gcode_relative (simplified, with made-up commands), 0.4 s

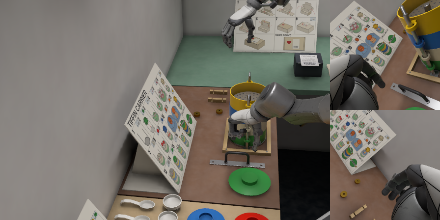R 607 -286 264, 0 0 -100, 90 43 0, 71, tips 12 8 134, 25 95 135, 7 95 135, -11 95 131. L 563 225 143, 0 0 -100, -83 56 0, 46, tips 12 -8 134, 16 -94 136, 6 -47 80, -11 -43 71. Base. Camera 539 1319 950, 21 -82 -53, -98 -20 -7

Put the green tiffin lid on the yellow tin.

T1 G91 G1 X0.0 Y0.4 Z0.1 A0.0 B0.0 C0.0 S71.2
T2 G91 G1 X-17.0 Y27.6 Z-72.4 A0.0 B0.0 C-9.5 S45.8
